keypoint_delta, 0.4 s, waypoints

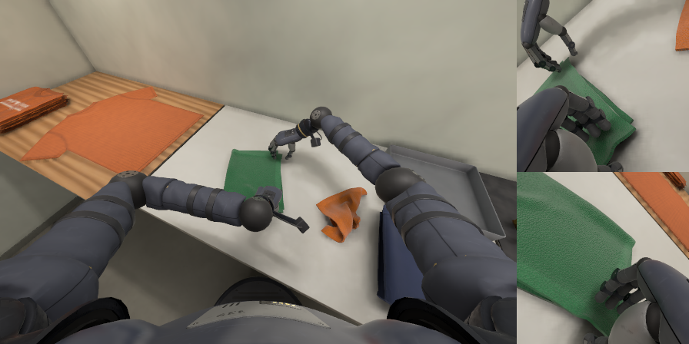R 97 535 508, -6 100 1, -99 -6 11, 37, tips 15 21 125, 21 73 126, 4 73 126, -13 73 122, -28 76 110. L 49 535 264, 2 100 6, -34 6 -94, 38, tips 15 -20 125, 21 -73 126, 4 -73 126, -13 -74 122, -28 -76 109. Base. Head 0 52. Camera 567, 0 78 62, 100 0 0

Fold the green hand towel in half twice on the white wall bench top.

R506489499517501499483499502t500491500i500509500m500509500r500509500l500508500 L498489494495501485506499515t500508500i500492500m500492500r500492500l500492500 B500500500
